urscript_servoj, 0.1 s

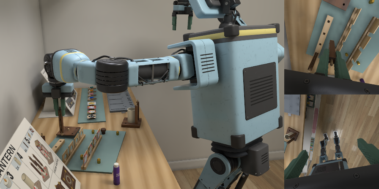R joints 135 23 -81 81 119 -115 67, 417 -113 491, 0 0 -100, 0 -100 0, 110. L joints 87 96 -75 89 91 -89 -40, 319 655 183, 1 1 -100, -54 -84 -1, 13. Torso joints 499. Base. Camera -634 963 578, 76 -57 -31, -60 -80 1
servoj([2.3508, 0.3993, -1.4050, 1.4120, 2.0686, -2.0028, 1.1700]) # right
rq_move(0) # right
servoj([1.5101, 1.6795, -1.3040, 1.5515, 1.5943, -1.5539, -0.7001]) # left
rq_move(225) # left
set_torso([0.499])
set_base([0.000, 0.000, 0.0000])

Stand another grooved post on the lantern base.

servoj([1.5152, 1.6599, -1.2592, 1.6828, 1.6007, -1.6023, -0.3908]) # left
rq_move(255) # left
set_base([0.000, 0.000, 0.0002])
